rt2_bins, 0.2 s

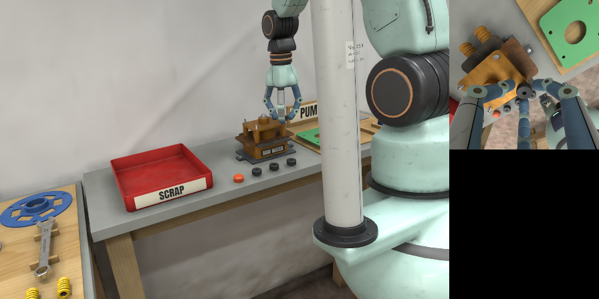R 385 0 110, -1 0 -100, -92 -39 1, 33, tips 0 -25 146, 21 12 147, -21 12 147. Base. Camera -411 515 408, 86 -35 -38, -41 -91 -9

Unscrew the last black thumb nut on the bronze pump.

0 128 128 128 128 128 132 212 128 131 128 125 126 128 132 126 128 128 128 128
